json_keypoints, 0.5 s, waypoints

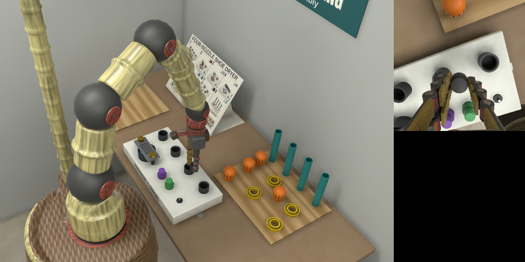R 423 272 884, 0 0 -100, -7 -100 0, 30. Base. Camera 27 -809 2144, 25 68 -69, 95 -31 4
{"arm": {"points": [423.6, 271.9, 1004.0, 425.1, 296.4, 883.9, 421.4, 247.0, 884.0]}, "base": [0.0, 0.0, 0.000]}

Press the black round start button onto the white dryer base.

{"arm": {"points": [348.4, 181.7, 990.0, 343.9, 202.0, 869.9, 350.2, 160.0, 870.1]}, "base": [-0.6, 0.5, -0.001]}
